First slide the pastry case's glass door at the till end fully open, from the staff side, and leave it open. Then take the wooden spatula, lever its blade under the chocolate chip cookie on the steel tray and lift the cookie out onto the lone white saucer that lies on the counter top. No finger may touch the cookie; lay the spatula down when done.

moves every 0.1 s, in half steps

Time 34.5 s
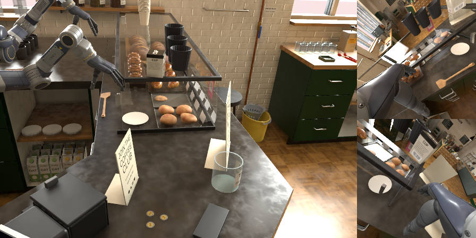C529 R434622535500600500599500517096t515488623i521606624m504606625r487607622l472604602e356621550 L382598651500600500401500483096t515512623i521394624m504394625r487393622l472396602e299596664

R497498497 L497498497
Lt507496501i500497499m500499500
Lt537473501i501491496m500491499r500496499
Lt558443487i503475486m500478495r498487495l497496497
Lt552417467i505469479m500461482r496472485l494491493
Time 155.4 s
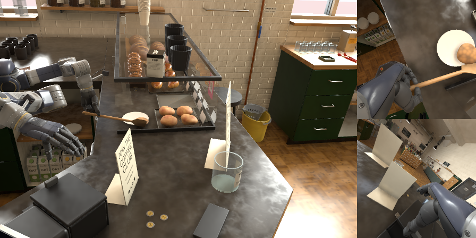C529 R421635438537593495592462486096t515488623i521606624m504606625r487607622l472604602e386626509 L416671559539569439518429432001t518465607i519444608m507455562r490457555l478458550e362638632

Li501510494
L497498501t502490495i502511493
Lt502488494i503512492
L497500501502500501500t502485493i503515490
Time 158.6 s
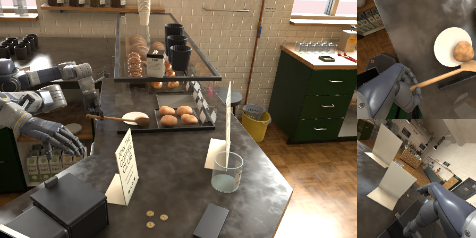C529 R421635438537593495592462486096t515488623i521606624m504606625r487607622l472604602e386626510 L421673559546555431516418445001t519466607i519444608m507455562r490457555l478458550e359645637

L492494514t501490495i502510493
L488494512500498500500t500492496i501509494
L485496511
L483498510t501490495i502510493
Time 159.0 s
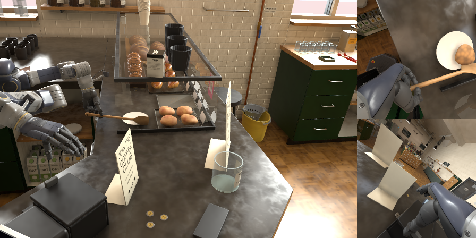C529 R421635438537593495592462486096t515488623i521606624m504606625r487607622l472604602e386626510 L419673561547555431516418445001t518466607i519444608m507455562r490457555l478458550e357645640

L483498510t501488494i502511492
L482498512500498500500t502487493i503513491
L483498510t502485492i503514490
L483498510t502487493i499513491
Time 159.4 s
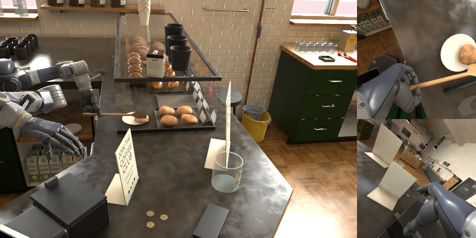C529 R421635438537593495592462486096t515488623i521606624m504606625r487607622l472604602e386626510 L415672564547555431516418445001t518466607i520444608m507455562r490457555l478458550e355646642

L483498510
L483498508t502486493i503514490
L487498505t502485492i504515489
Lt502483491i504517488
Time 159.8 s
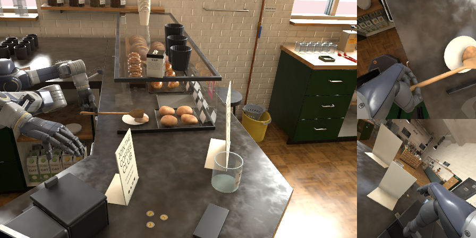C529 R421635438537593495592462486096t515488623i521606624m504606625r487607622l472604602e386626510 L412672565547555431516418445001t518465607i519444608m507455562r490457555l478458550e353647644

hold
L497500501i504517487
Le501496498
L497500501500498500500
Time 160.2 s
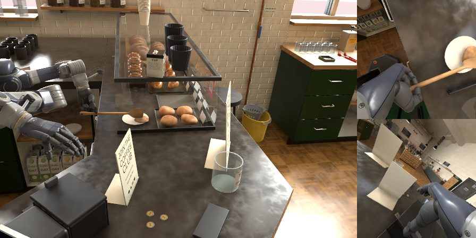C529 R421635438537593495592462486096t515488623i521606624m504606625r487607622l472604602e386626510 L412672566547555431516418445000t518465607i519444609m507455562r490457555l478458550e352646644

L498498499
L498498499
L502496494
L512494488501502503500
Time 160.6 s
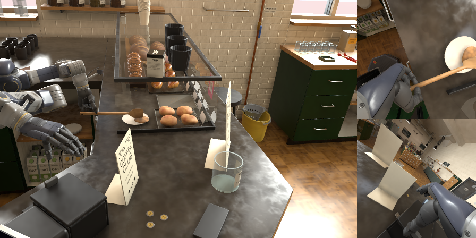C529 R421635438537593495592462486096t515488623i521606624m504606625r487607622l472604602e386626510 L412672565548555432516418445000t519465607i519444609m507455562r490457555l478458550e353646644

L520492478
L523494473
L523498473t501488494i503514490
L523500473t500493497i502510493e523492471
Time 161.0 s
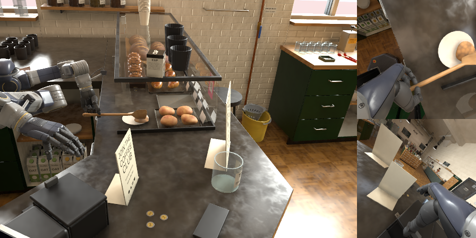C529 R421635438537593495592462486096t515488623i521606624m504606625r487607622l472604602e386626510 L418671560547556432517418445000t519465607i519444608m507455562r490457555l478458550e358644638

L520504478t500494497i502509493e519494476
L514512487e510502487
L507516499
L501514507
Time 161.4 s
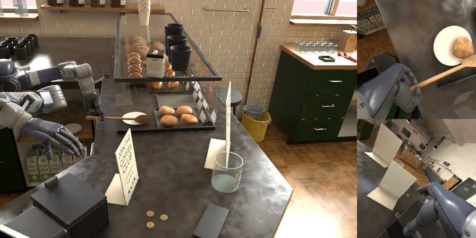C529 R421635438537593495592462486096t515488623i521606624m504606625r487607622l472604602e386626510 L421674557547556432517419445001t519466607i519444608m507455562r490457555l478458550e360644635

L497506512
L492502514
L489498515t501492497
L486498513t501490496i502511492
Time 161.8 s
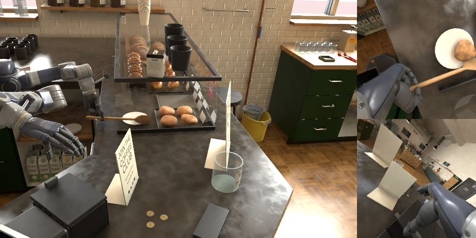C529 R421635438537593495592462486096t515488623i521606624m504606625r487607622l472604602e386626509 L420675559547556432517418445001t518466607i519444608m507455562r490457555l478458550e359645638

L483498510t501488495i503512491
L483498510t501486493i502514490
L485498511t501490496i501510493
L485498511t501491496
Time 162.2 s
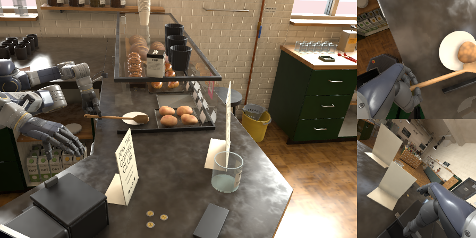C529 R421635438537593495592462486096t515488623i521606624m504606625r487607622l472604602e386626509 L417675562547556432517418445001t518466607i520444608m507455562r490457555l478458550e356646640

L483496510502498501500t501490495i501511492
L482496507t501492496i499509494
L482494497503502499500e503512497
L482494486504504500500e518538479
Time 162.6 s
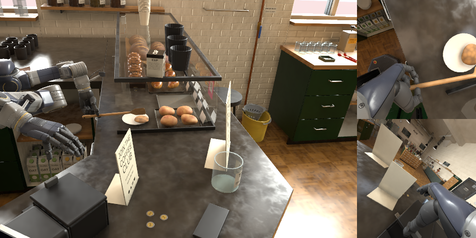C529 R421635438537593495592462486096t515488623i521606624m504606625r487607622l472604602e386626509 L414674563547557432517419444002t518467608i523445607m507455562r490457555l478458550e355647641

L479492482508506501500t502491495e528550466
L472484488513506501500e526536463
L466478494514508502500t502490495e521514470
L464474498516508503500e521502472
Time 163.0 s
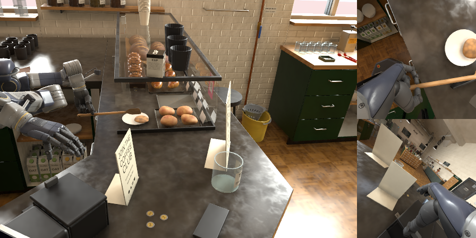C529 R422635438537593495592462486096t515488623i521606624m504606625r487607622l472604602e386625510 L408671560543563435515424436002t518467608i523445607m507455562r490457555l478458550e361654635

L467478501516508503500t502491495e517498475
L474482500513506501500t503490495e512492483
L483490499507504499500e507496490
hold
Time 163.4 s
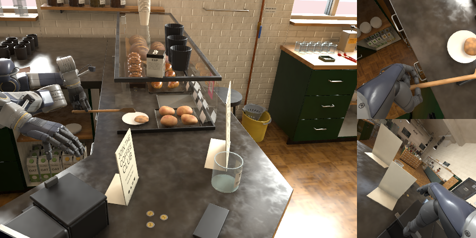C529 R421635438537593495592462486096t515488623i521606624m504606625r487607622l472604602e386626510 L402668561539569439512431429002t518467608i523445607m507455562r490457555l478458550e363654631

L497496501500500500500
Li497508495
hold
L499500508503504499500
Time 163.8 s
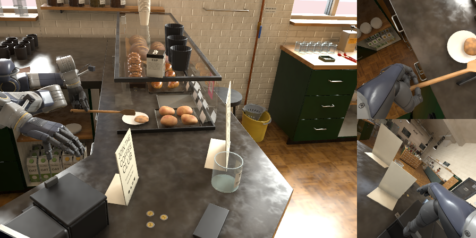C529 R421635438537593495592462486096t515488623i521606624m504606625r487607622l472604602e386626510 L402667561539569439512431429002t519466607i520444608m507455562r490457555l478458550e364654630

L500500520508512497500e485476524
L500500535513518495500e475458539
L500500546518524494500e469460541
L500498550520526493500e465458542
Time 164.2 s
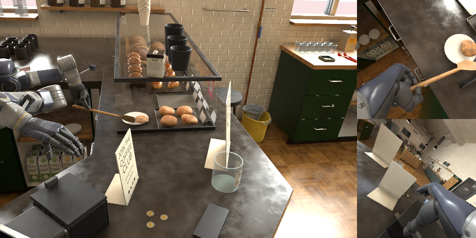C529 R421635438537593495592462486096t515488623i521606624m504606625r487607622l472604602e386626510 L403668568533574442501438422001t520466607i519444608m507455562r490457555l478458550e359647638

L501498553521528492500e460460542
L501500553521528492500e458460538
L502500551520528493500e456462536
L500500550520528493500e456464531
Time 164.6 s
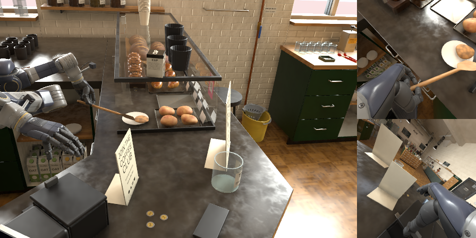C529 R421635438537593495592462486096t515488623i521606624m504606625r487607622l472604602e386626510 L403668578527580447482450415001t520466607i519444608m507455562r490457555l478458550e349638646

L502500551521528492500e454470531
L505500550520526489500e457486529
L504502547518526488500
L506504546516528487500t500492496
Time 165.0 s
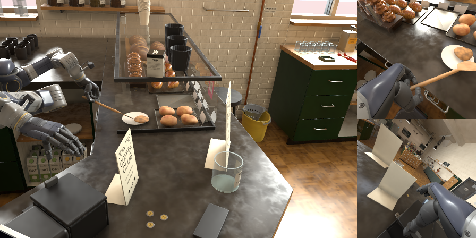C529 R421635438537593495592462486096t515488623i521606624m504606625r487607622l472604602e386626510 L404669591521587456458467415001t520466607i519444608m507455562r490457555l478458550e339634653

L506504546517528486500
L506506546515528485500t500491496
L510506543513528484500
L510506543513528484500t501490495i502509494
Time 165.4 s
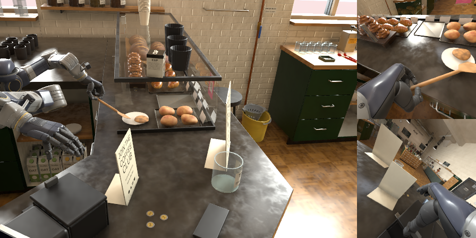C529 R421635438537593495592462486096t515488623i521606624m504606625r487607622l472604602e386626510 L406670600521589461440480422001t519466607i519444608m507455562r490457555l478458550e329639659

L510508543514528482500t501488494i503511493e450528520
L511508541512528481500t501486493i503512492e449530517
L511508541512528483500t501485492i503514491e450534516
L511508541512528483500t501483491i503515489
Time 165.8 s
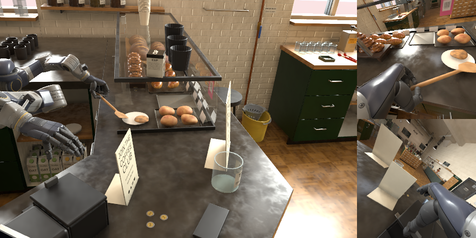C529 R421635438537593495592462486096t515488623i521606624m504606625r487607622l472604602e386626510 L409673611525590465421498439001t519465607i519444608m507455562r490457555l478458550e318646663

L512508542512530483500t502483490i504516488
L511514541512528483500
L508522536511524485500t501483490
L506526527509520489500
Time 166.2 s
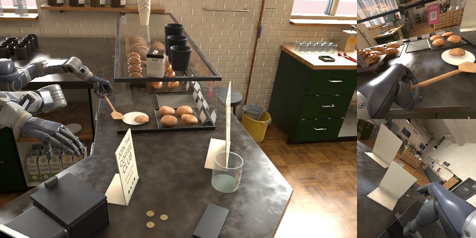C529 R421635438537593495592462486096t515488623i521606624m504606625r487607622l472604602e386626510 L412676621529590468411513457001t519465607i519444608m507455562r490457555l478458550e308656665

L504524517505514493500
L501516509502506496500
L499506502501502498500t501485491i503515489
Lt500489495i502511493
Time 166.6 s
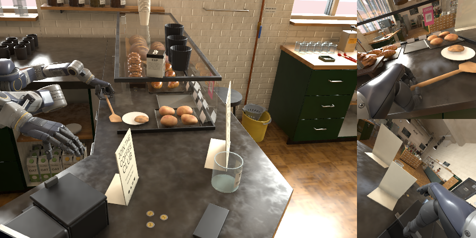C529 R421635438537593495592462486096t515488623i521606624m504606625r487607622l472604602e386626510 L413680623529590468408517464001t519465607i519444608m507455562r490457555l478458550e305660664

Lt500492496i502508494
Li500509494
Lt501489494i498510493
Lt502488493i501512492
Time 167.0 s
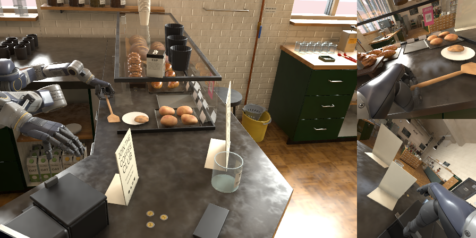C529 R421635438537593495592462486096t515488623i521606624m504606625r487607622l472604602e386626510 L413680623529590468408517464001t518466607i519444608m507455562r490457555l478458550e305660664

L499496497t502487493
hold
Lt501489494i502510493
Lt501492496i502508495
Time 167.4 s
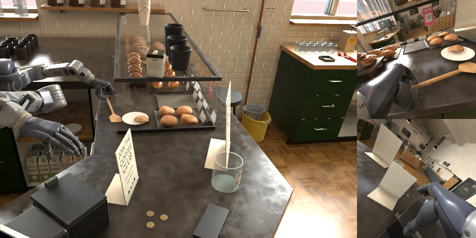C529 R421635438537593495592462486096t515488623i521606624m504606625r487607622l472604602e386626510 L413680623529590468408517464001t518465607i519444608m507455562r490457555l478458550e306660664

hold
L496500498
L496502498497506497500
L496504498496510494500e487512499
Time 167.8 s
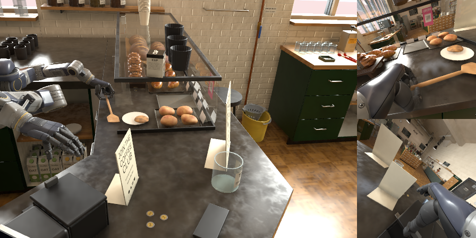C529 R421635438537593495592462486096t515488623i521606624m504606625r487607622l472604602e386626510 L413680623530589466408518465001t519466607i519444608m507455562r490457555l478458550e305661664

L496506500495510491500
L494506499495510491500
L494510498496508494500
L496512498500506496500
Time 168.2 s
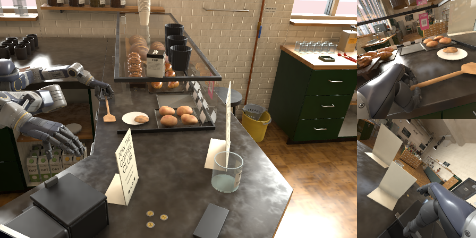C529 R421635438537593495592462486096t515488623i521606624m504606625r487607622l472604602e386626510 L413682623532587462407522471001t519466607i519444608m507455562r490457555l478458550e301665663

L497512497503502499500
L496512498504500502500
hold
L498500499
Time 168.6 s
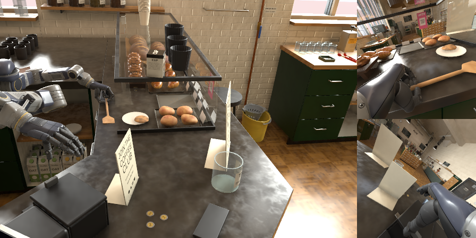C529 R421635438537593495592462486096t515488623i521606624m504606625r487607622l472604602e386626510 L412685623531587463406522473001t519466607i519444608m507455562r490457555l478458550e300667663

hold
hold
Lt500496498i500505497
Lt501500500i500501500
Lt500502500i500498500
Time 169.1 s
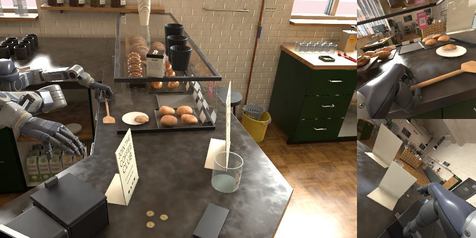C529 R421635438537593495592462486096t515488623i521606624m504606625r487607622l472604602e386626510 L412685623531587463406522473002t519466607i519444608m507455562r490457555l478458550e301667663

Lt500503500i500497500
Lt500504500i500495500
Lt499509500i499489500m500501504r500502504l500501503
Li499489500m500502507r500501503
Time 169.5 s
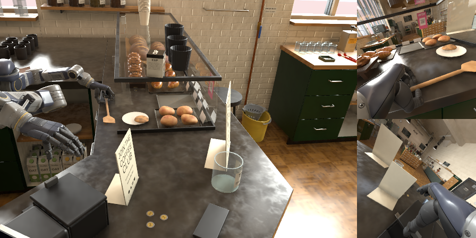C529 R421635438537593495592462486096t515488623i521606624m504606625r487607622l472604602e386626510 L412685623531587463406522473012t518473607i519436608m507456564r490458557l478459552e301667663

Li498492499m500502508r500502507l501502506
Lt499502499m500501507r500501504l501501503
Lt498501499m500499505
Lr500500502l501501503
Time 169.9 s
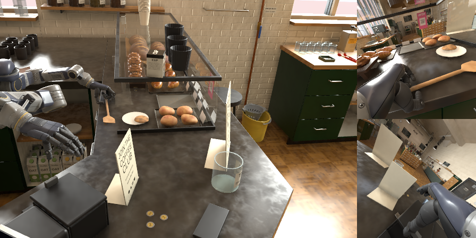C529 R421635438537593495592462486096t515488623i521606624m504606625r487607622l472604602e386626510 L412685623531587463406522473018t517476606i517430607m507457573r490459562l479460556e301667663

Lt499500500m500499502r500500502
hold
Lr500500502l500500502
L498490499
L498474499r500500502
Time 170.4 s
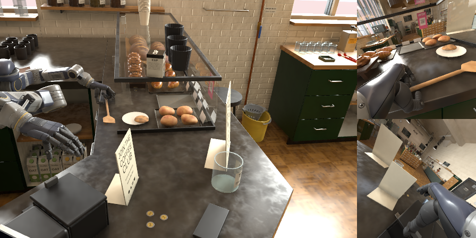C529 R421635438537593495592462486096t515488623i521606624m504606625r487607622l472604602e386626510 L412684623531587463406522473018t517476606i517430607m507456574r490459565l479461559e301666663

L493454497
L483440495e499462508
L466430492e483456508
L450426490e469460506
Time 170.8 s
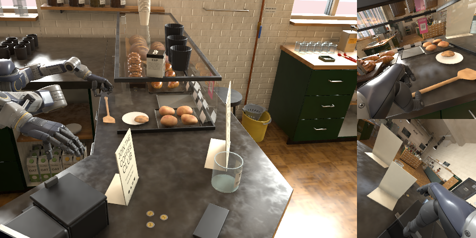C529 R421635438537593495592462486096t515488623i521606624m504606625r487607622l472604602e386626510 L409672622531587463406522473018t517476606i517430607m507456574r490459566l479461560e299659665

L441428490
L443432491
L456446492
L471464492
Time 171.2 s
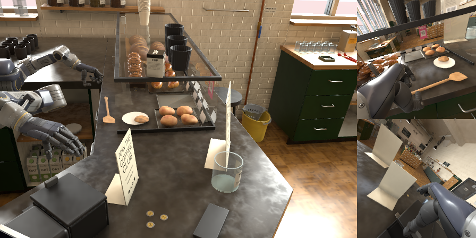C529 R421635438537593495592462486096t515488623i521606624m504606625r487607622l472604602e386626510 L397658620532587463406523473018t517476606i517430607m507456574r490459566l479461560e292652665

L484478496
L492490499
hold
hold
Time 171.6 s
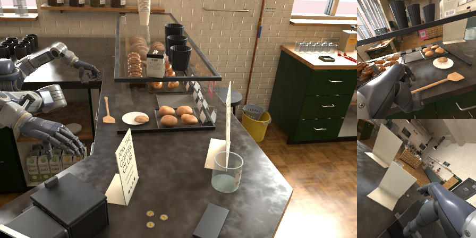C529 R421635438537593495592462486096t515488623i521606624m504606625r487607622l472604602e386626510 L395655620531587463406522473018t517476606i517430607m507456574r490459566l479461560e291651665

hold
L499500497
hold
hold
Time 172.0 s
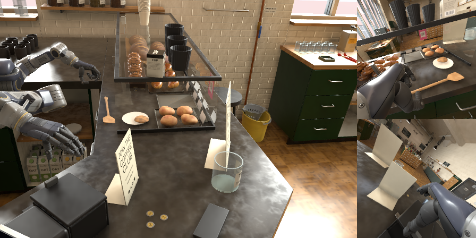C529 R421635438537593495592462486096t515488623i521606624m504606625r487607622l472604602e386626510 L395655620531587463406522473018t517476606i517430607m507456574r490459566l479461560e291651665

hold
hold
hold
hold
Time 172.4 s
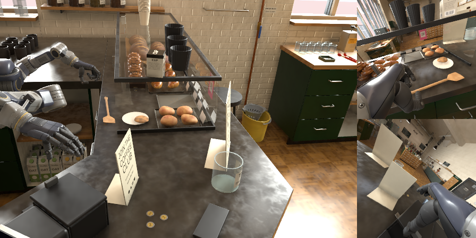C529 R421635438537593495592462486096t515488623i521606624m504606625r487607622l472604602e386626510 L395655620531587463406522473018t517476606i517430607m507456574r490459566l479461560e291651665

done
